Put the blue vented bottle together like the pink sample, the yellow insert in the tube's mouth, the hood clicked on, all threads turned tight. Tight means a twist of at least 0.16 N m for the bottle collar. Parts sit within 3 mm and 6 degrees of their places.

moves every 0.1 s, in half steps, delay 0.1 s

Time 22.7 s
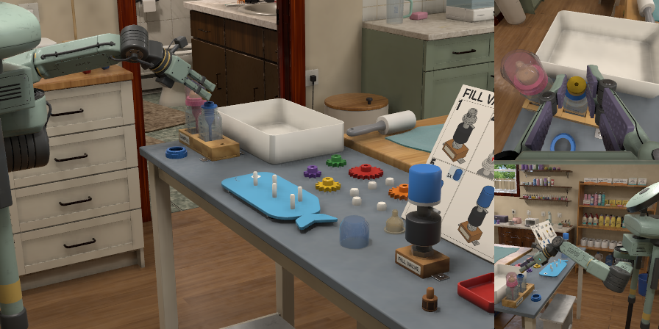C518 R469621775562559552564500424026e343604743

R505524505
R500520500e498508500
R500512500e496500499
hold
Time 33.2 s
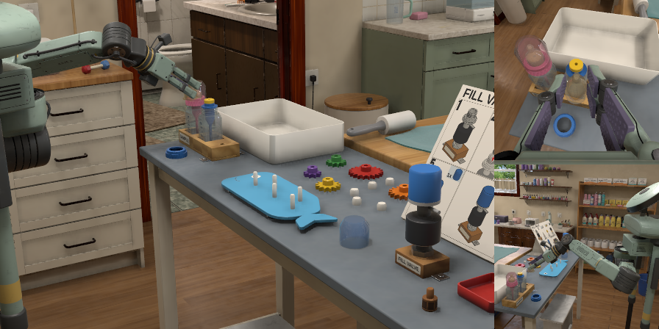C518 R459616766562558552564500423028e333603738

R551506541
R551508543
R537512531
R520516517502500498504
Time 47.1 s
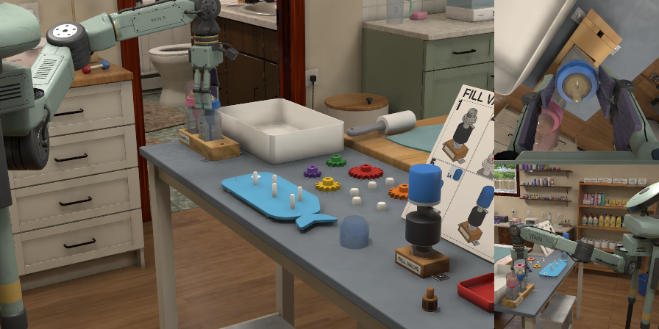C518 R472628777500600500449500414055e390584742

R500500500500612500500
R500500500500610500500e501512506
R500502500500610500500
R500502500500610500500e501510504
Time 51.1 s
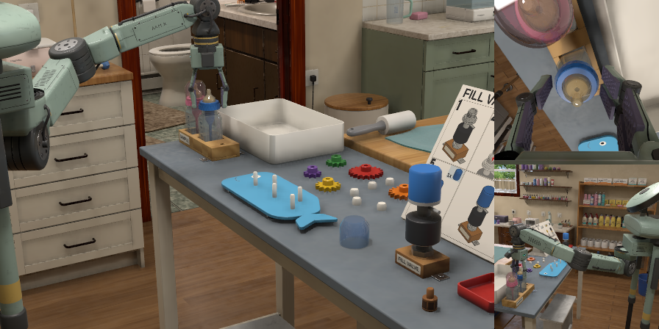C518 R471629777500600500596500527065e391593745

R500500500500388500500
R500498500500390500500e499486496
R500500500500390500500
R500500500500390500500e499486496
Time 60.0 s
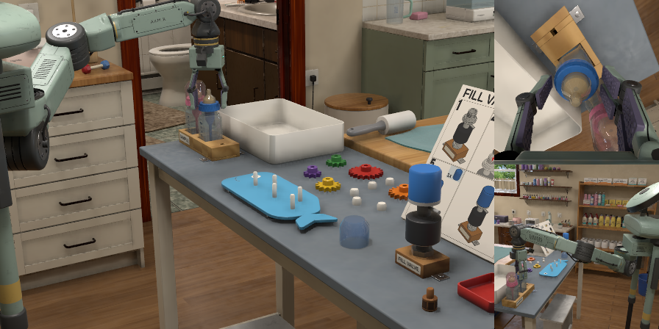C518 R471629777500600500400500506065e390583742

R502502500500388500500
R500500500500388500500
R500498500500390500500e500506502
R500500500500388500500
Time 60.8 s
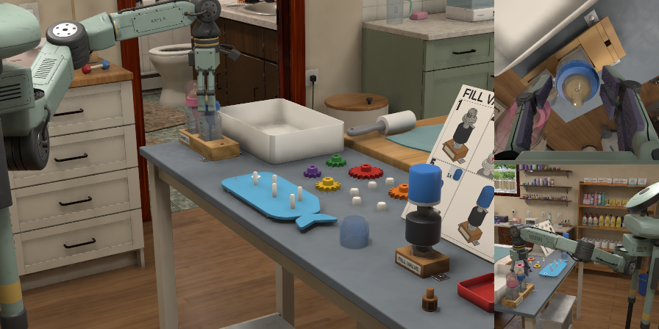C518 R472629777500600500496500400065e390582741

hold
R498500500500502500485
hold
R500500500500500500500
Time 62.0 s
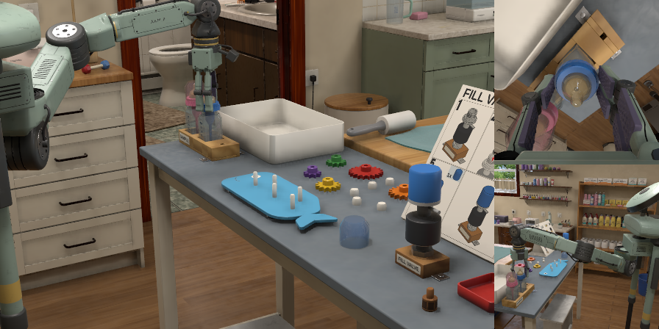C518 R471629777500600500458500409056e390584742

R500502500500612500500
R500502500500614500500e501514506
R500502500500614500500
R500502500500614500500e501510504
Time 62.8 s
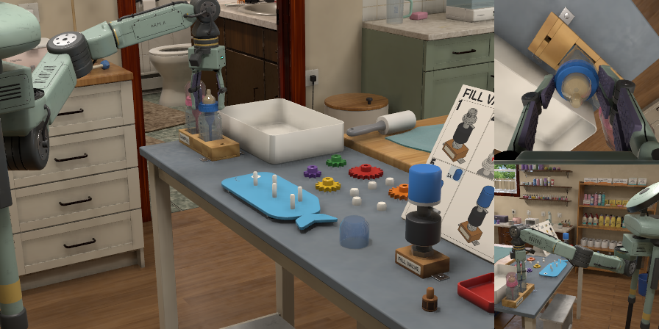C518 R471630777500600500417500556055e390591745

R500502500502614500500
R500502500502612500500e501508504
R500502500502612500500
R500502502500612500500e502506502
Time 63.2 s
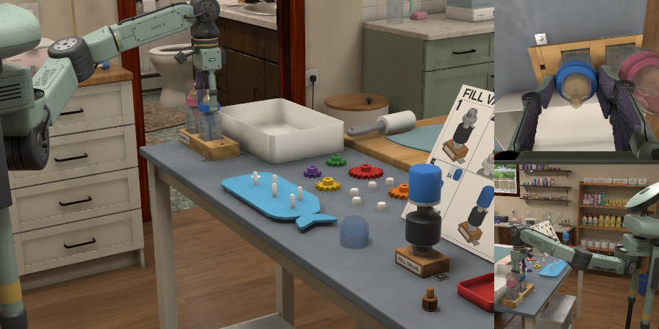C518 R471630777500600500485500599055e390593745

R500502502500612500500
R500502500502614500500
R500502500502616500500e498508502
R500502502502616500500
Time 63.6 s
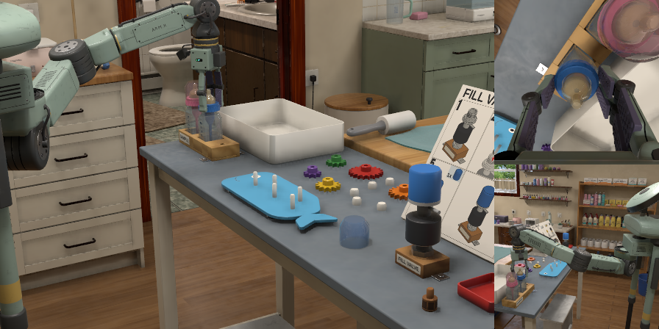C518 R471630777500600500561500579055e391595746

R500502502500614500500e504504501
R500502500502612500500
R500502500502614500500e496492499
R500502502500590500500e495482495
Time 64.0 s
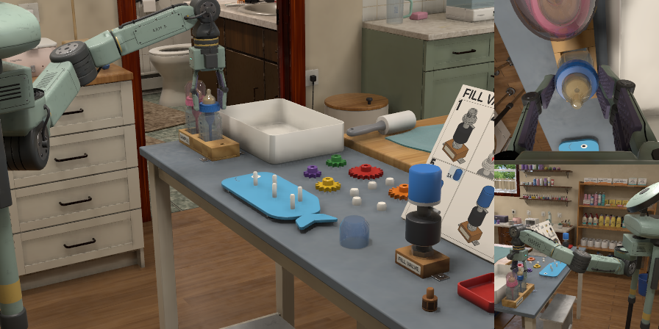C518 R471630777500600500598500520055e391596746

R500500500500550502490
R502500500500518500490
R502500498500506500490
hold
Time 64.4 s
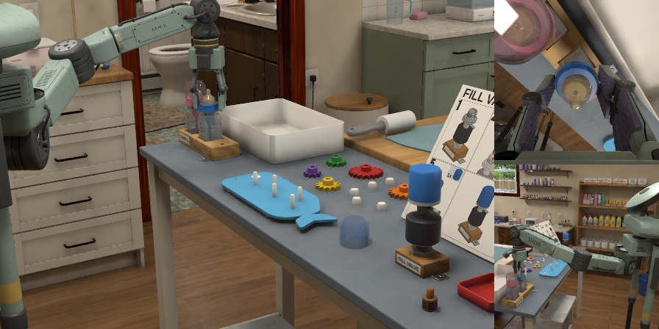C518 R471630778500600500598500480055e391594746

hold
hold
hold
R500500498500504500510
hold
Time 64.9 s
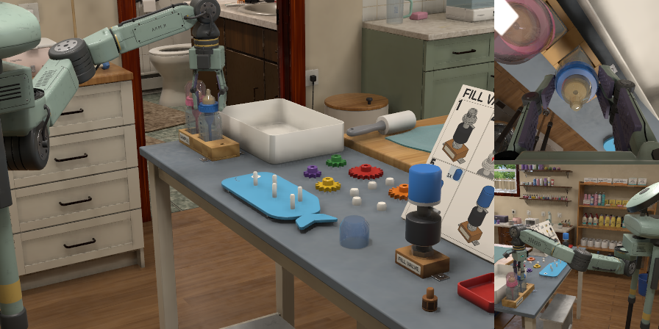C518 R472630777500600500598500479059e391594745

hold
hold
R500490502
R500468500
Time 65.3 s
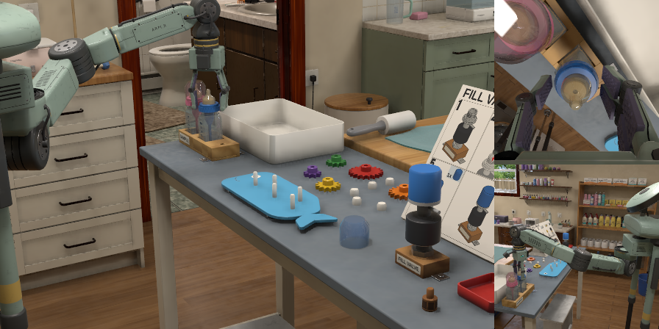C518 R472629777500600500598500478065e391594745

R503444493502502498500
R506426480505504495500
R512430467509508494500e497462486
R518454456513510491500e482470491
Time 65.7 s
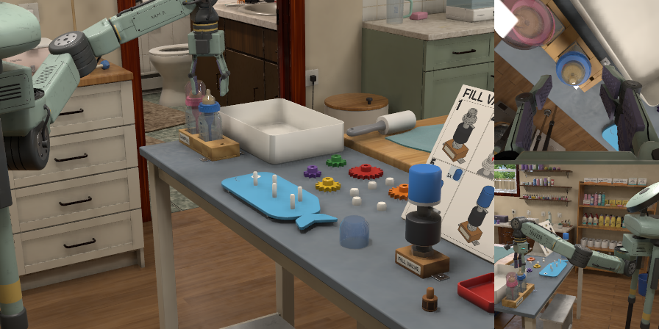C518 R472618775502600503597498476065e392590744

R522480445516514487500e467484498
R526500434519518482500
R528510425520520480500
R531514419522522477500
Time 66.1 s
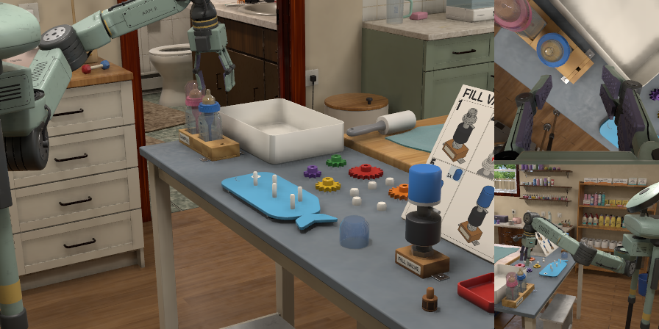C518 R477614762514598515593492465065e386586743

R531514419520522478500e471506506
R531514420520522478500e478504504
R531514420520522480500e484506503
R532516416520522478500e493508504
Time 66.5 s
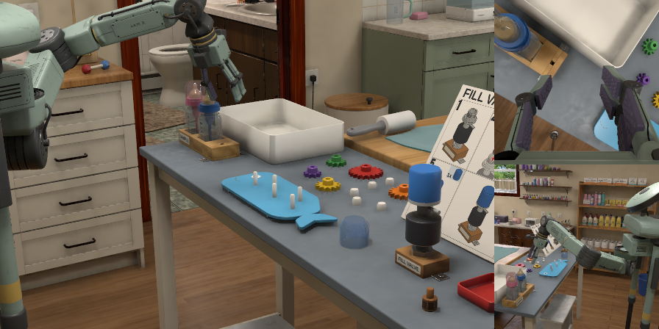C518 R485618743534590528583485447065e379588745

R531514419520522478500e496506503
R531514419520522478500e502506502
R531514420520522478500e510504500
R533514418522522477500
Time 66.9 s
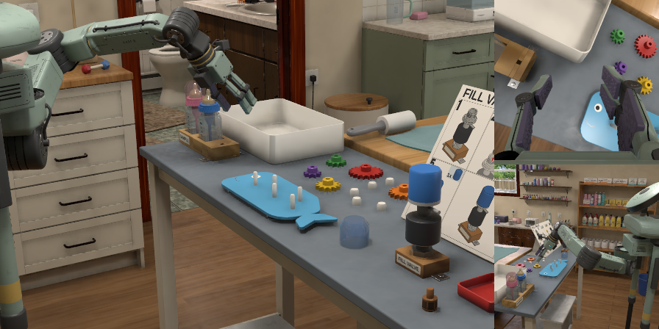C518 R491621726552578534572482433065e379588745

R534514412522524477500
R535514408518526480500
R534516406515526485500
R536518401514526489500e562514496
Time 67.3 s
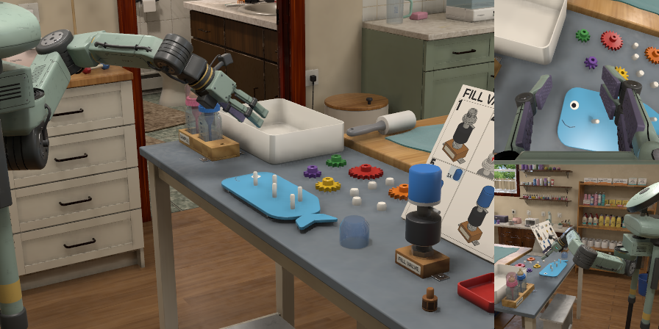C518 R499624707569565534556483419065e387589744

R537520399511528494500e577532495
R539520397507528496500
R537520399506528499500
R534520395504528501500
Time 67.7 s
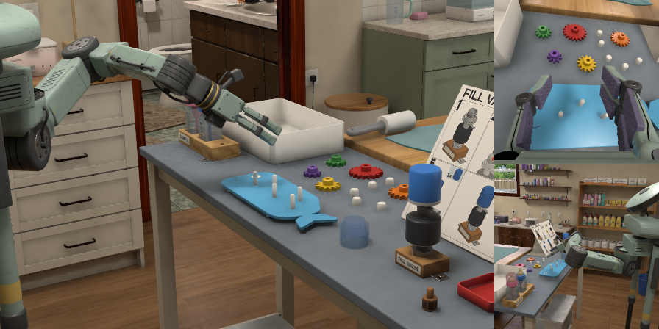C518 R506627688576560525540487409065e400593743

R536522393504528501500
R535522399504526499500
R537522397506528499500
R535522399506526499500
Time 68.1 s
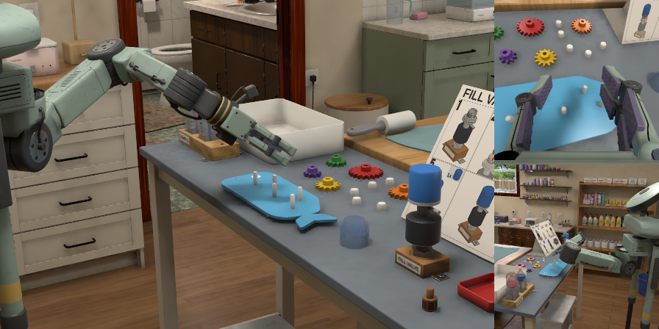C518 R514632664579560511519492402065e419594735

R535526397504524499500e569504456
R536528395504524497500
R535526399505524495507
R535528397505524495500
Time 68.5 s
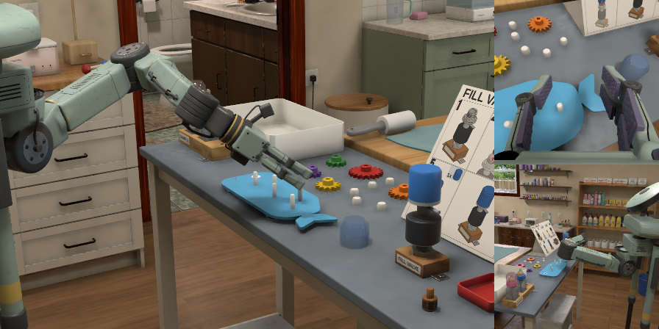C518 R522638642581558499502496400065e434596724

R534528402504522497500
R532526406504520497500
R529522419504518497500
R523516438504516497500
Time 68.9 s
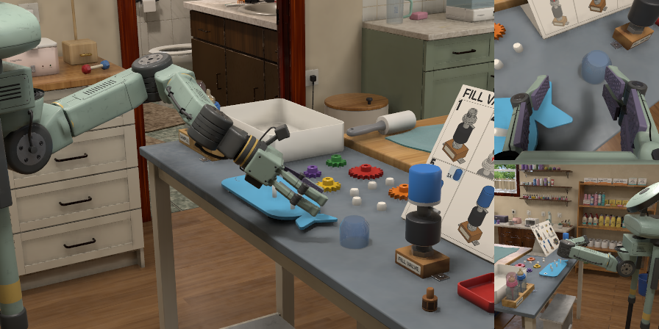C518 R528643624581557490489499401072e444599716

R514508467
R506504487500504498500
hold
R500500502
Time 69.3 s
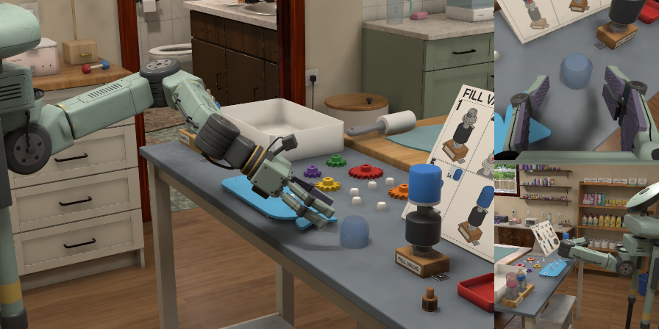C518 R530645617581556486483500401072e449601710

hold
hold
R518512497
R536526495
R547538493e518518478
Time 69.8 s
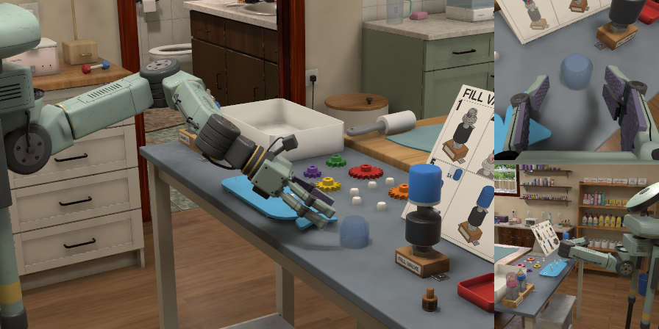C518 R532645617582556486483500401072e449602710

R551540492
R543534492500500500500
R529524494
R516512497
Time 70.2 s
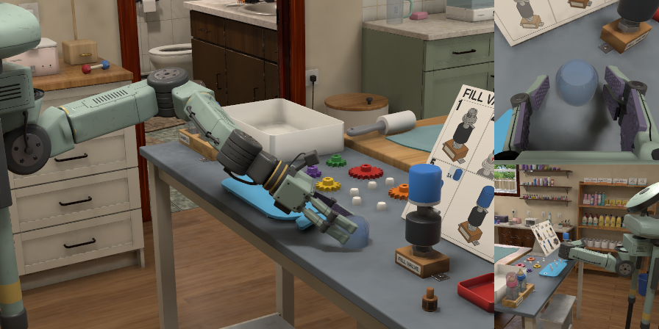C518 R542654615581556486483500401072e453607704

R506504499
hold
R500500500500500500479
hold
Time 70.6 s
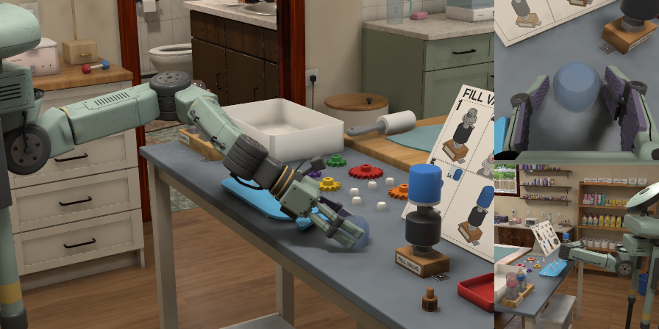C518 R544655615581556486483500401072e454608704

hold
hold
hold
hold
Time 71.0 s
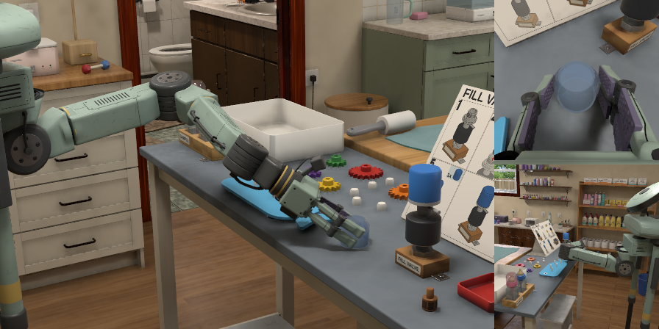C518 R544655615581556486483500401056e454607704

hold
R500500500500500500495
hold
hold
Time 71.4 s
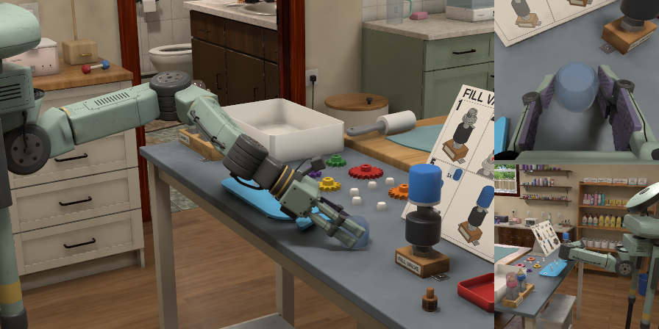C518 R544655615581556486483500401054e454607704

hold
hold
R498478500
R497456505
R487442527500496500500
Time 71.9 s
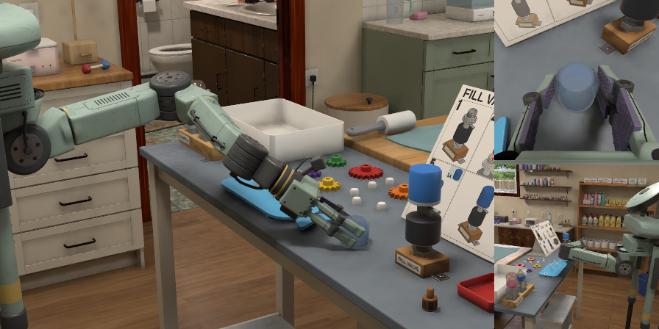C518 R543652615581556486483500401054e453605704

R478446553500490498500
R467454580500486498500
R459460594500484498500
R455464601500482498500e439466563
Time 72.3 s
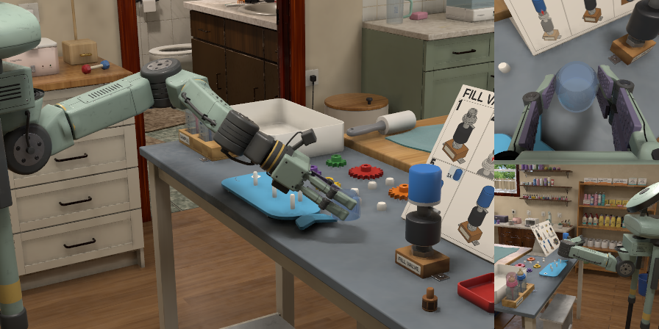C518 R538642628583555492490500400054e444599715

R456466598500482498500e438468557
R457468600502480498500
R455468603502480498500
R455470603500478498500
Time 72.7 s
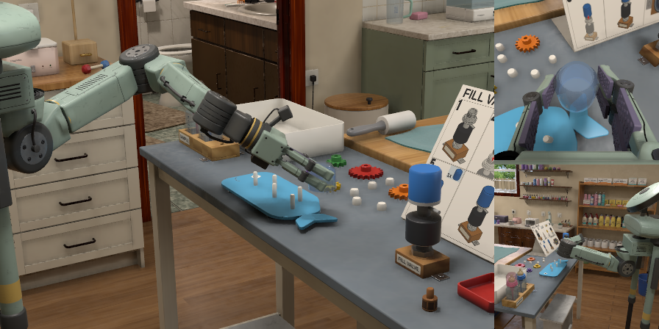C518 R529634648584554502503500400053e431594727

R455470605500478498500
R455472603502476498500
R453472603502476498500e429502543
R453472605502476498500e433520542
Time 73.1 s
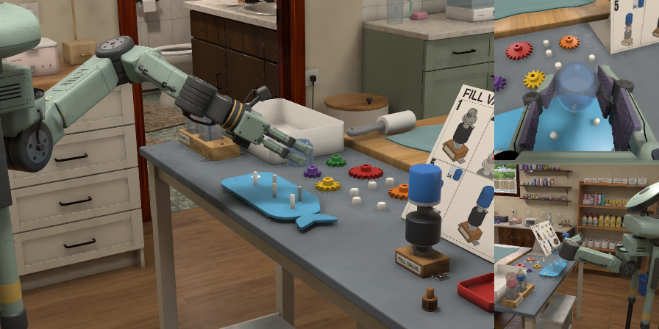C518 R519628669584552516518500402053e416592736

R455474605500476500500e430516538
R455476605500476498500
R453476605502474498500
R451478605502474498500
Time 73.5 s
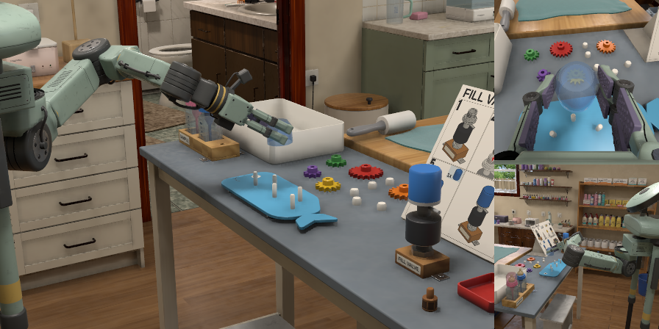C518 R510623688581551527532499405053e404594742

R453480603502474500500
R453480603502474498500
R453480605502472498500
R453480603502472498500
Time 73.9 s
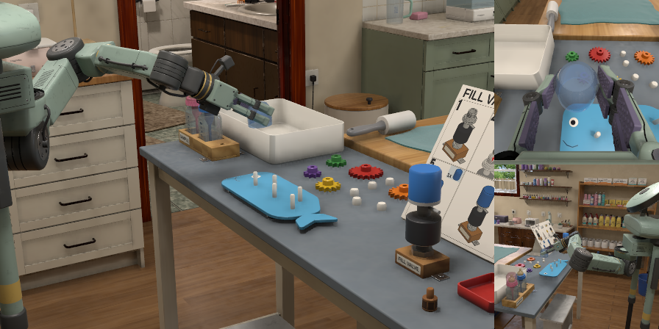C518 R499618712575549544551499414053e384594746

R453482603504474499500e435494503
R453482601504476497500e435494499
R453482601502474498500
R453484603502474498500
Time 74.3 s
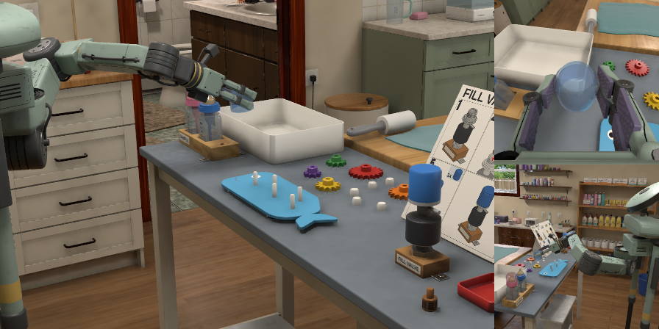C518 R490615731567548556564500423053e374593747

R453488603502476500500
R453490603502476500500
R453490601502476498500
R452490599504476497500
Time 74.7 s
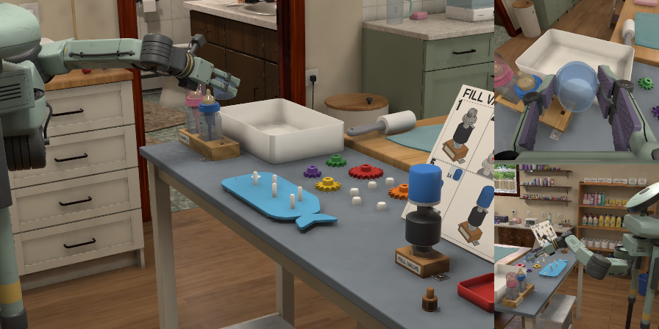C518 R480612753557547568577500436053e363595746

R455494594504478499500
R465514572502482500500e477506496
R478536545502488500500
R490548520
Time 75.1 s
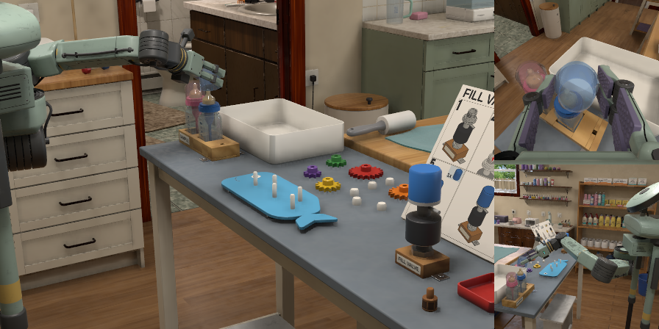C518 R471613773545545577586500449053e355598745

R497546505
R500530498
hold
hold
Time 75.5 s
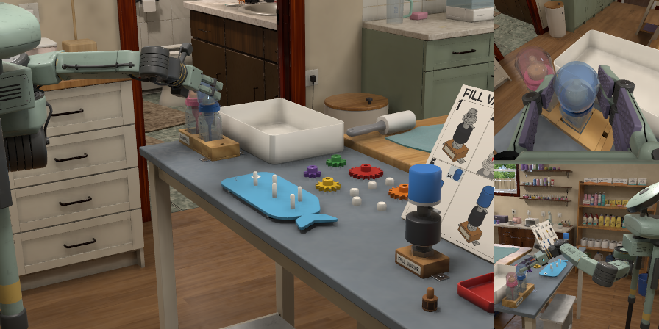C518 R470620775545544578587500450055e354601746

hold
R500506500
R500510500
R503508504
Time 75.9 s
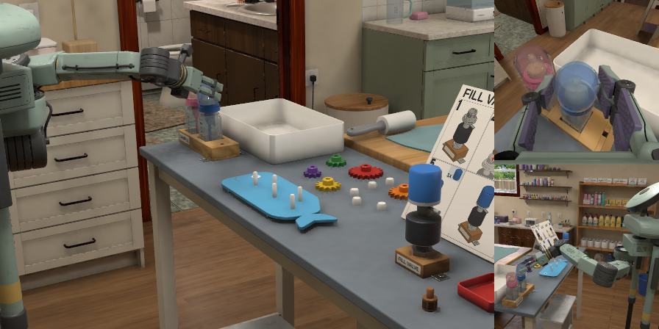C518 R470621774545544578587500450056e354601746

R503504506498500500500
R505504507493500504500
R503504506485500507500
R503506504483500509500
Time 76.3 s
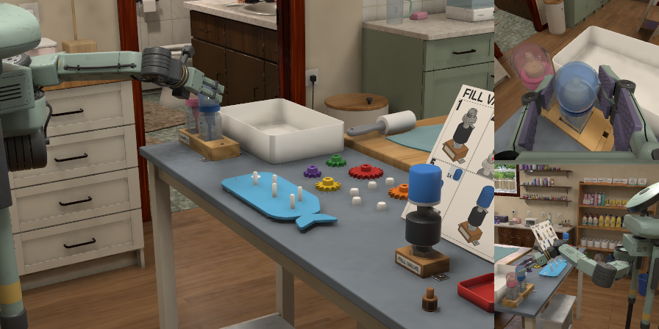C518 R471623776543550575587500450056e356601746

R501504504485500509500
R500504502
hold
hold
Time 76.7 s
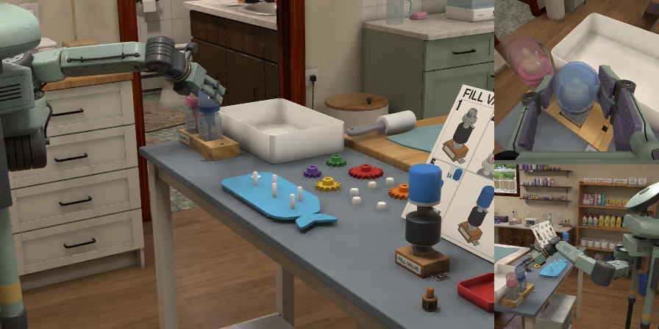C518 R471623776541556572587500450056e357600747

hold
R500508500498500500490
R500516502
R502524502
R503532504
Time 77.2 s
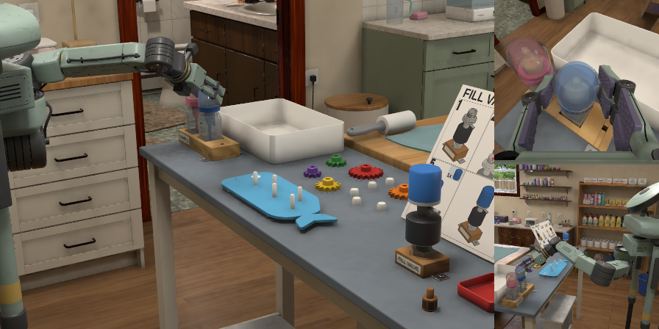C518 R471624776541556572587500450056e357601747

R503532504
R501528504
R501518504
R500504502
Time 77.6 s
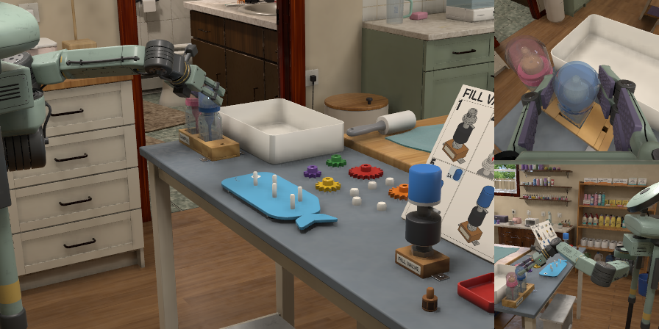C518 R471624776542554573587500450056e357602747

R500492502
R500480500
R500480498
hold
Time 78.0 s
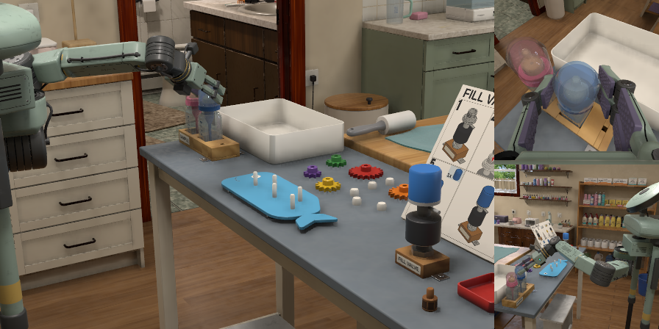C518 R471622776541556571587499450056e357600746

hold
hold
R500504500
R500510500
R500514500e500500500
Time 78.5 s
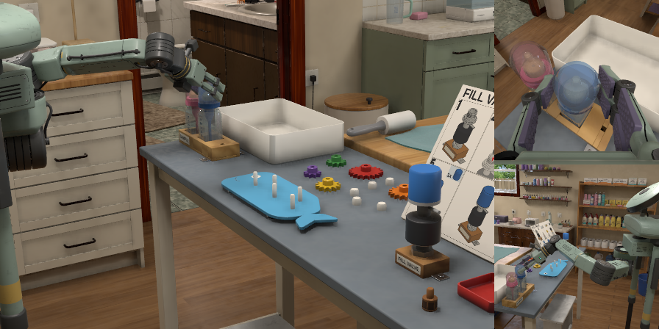C518 R471621776541556572587500450056e357600746

R500514498500500500516e500500500
Re498496498
hold
hold
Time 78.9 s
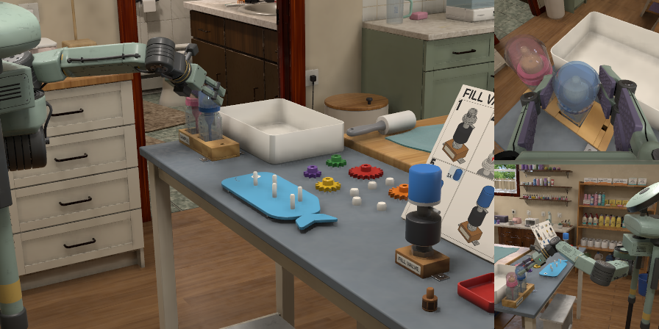C518 R471624776541556572587500450063e357600746

hold
hold
R498498500
R495484493
R491466483
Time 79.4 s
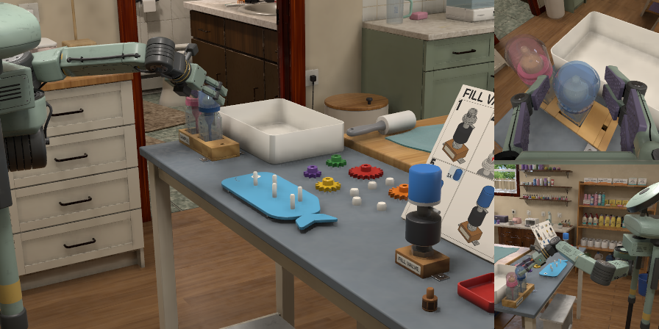C518 R471624776541557571587500450072e357599746

R484448471
R478438461
R472434452
R472438449
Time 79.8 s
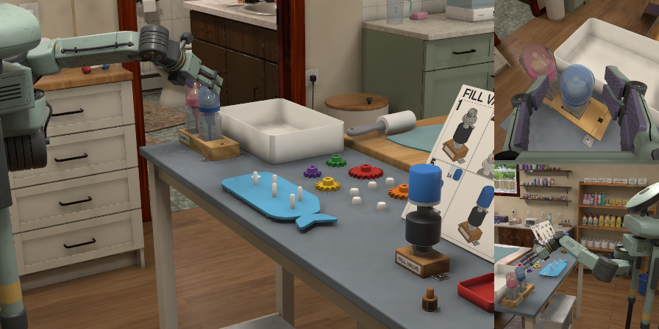C518 R468614770541556572587500450072e355595745

R475450456
R482466471
R493484485
hold
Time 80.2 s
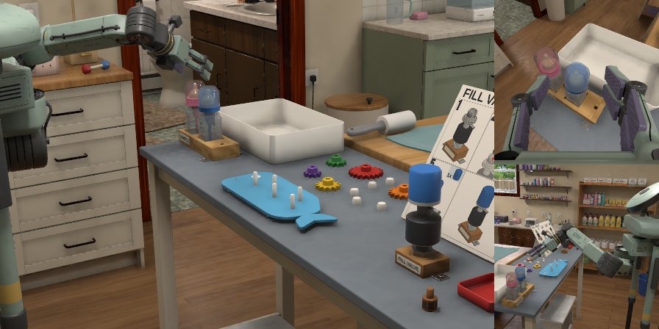C518 R462603761541556572587500450072e352589742

hold
R500500500
hold
hold
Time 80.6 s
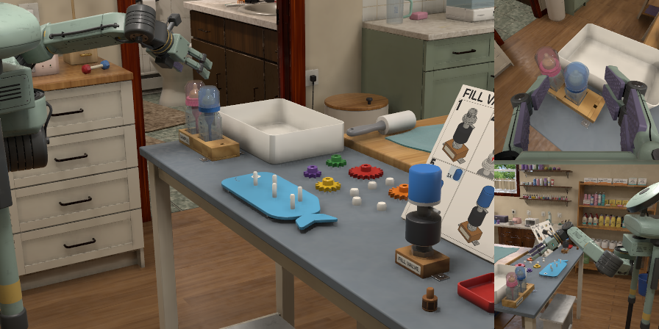C518 R462603761541556572587500450072e353589742

hold
hold
hold
hold
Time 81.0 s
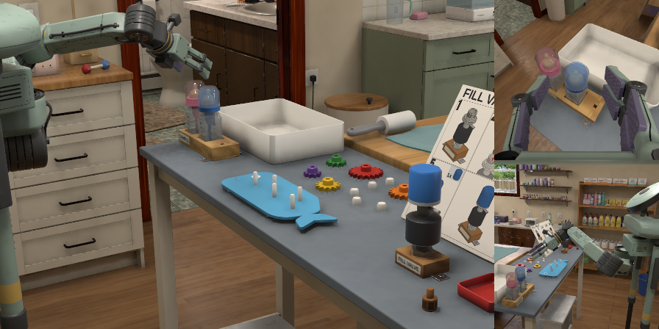C518 R462603761541556572587500450072e353589742

hold
hold
hold
hold
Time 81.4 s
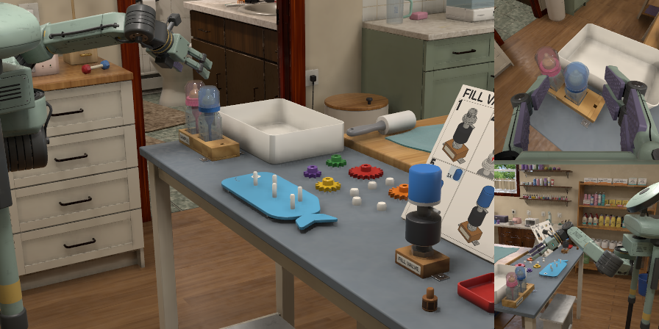C518 R462603761541556572587500450072e353589742

done
